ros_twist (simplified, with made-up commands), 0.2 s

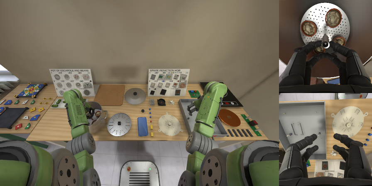R 455 -412 202, 0 0 -100, 0 100 0, 43, tips 18 -30 146, 18 30 146, -18 30 146, -18 -30 146. L 470 406 127, 1 -2 -100, 93 -36 1, 15, tips 18 15 146, 18 -16 146, -18 -5 143, -18 5 143. Base. Head 0 49. Camera 111 0 826, 65 0 -76, 0 -100 0

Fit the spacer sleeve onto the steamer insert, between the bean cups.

right_twist: {linear: {x: 0.000, y: 0.000, z: 0.000}, angular: {x: 0.00, y: 0.00, z: 0.00}}
right_gripper: {position: 0.044}
right_thumb: {thumb_x: 0.000, thumb_y: 0.000, thumb_z: 0.000}
right_index: {index_x: 0.000, index_y: 0.000, index_z: 0.000}
right_middle: {middle_x: 0.000, middle_y: 0.000, middle_z: 0.000}
right_ring: {ring_x: 0.000, ring_y: 0.000, ring_z: 0.000}
left_twist: {linear: {x: 0.001, y: 0.000, z: -0.122}, angular: {x: 0.00, y: 0.00, z: 0.00}}
left_gripper: {position: 0.000}
left_thumb: {thumb_x: 0.004, thumb_y: -0.005, thumb_z: -0.004}
left_index: {index_x: -0.005, index_y: -0.001, index_z: 0.004}
left_middle: {middle_x: 0.000, middle_y: 0.000, middle_z: 0.000}
left_ring: {ring_x: 0.000, ring_y: 0.000, ring_z: 0.000}
cmd_vel: {linear: {x: 0.000, y: 0.000}, angular: {z: 0.00}}
head: {pan: 0.00, tilt: 0.00}
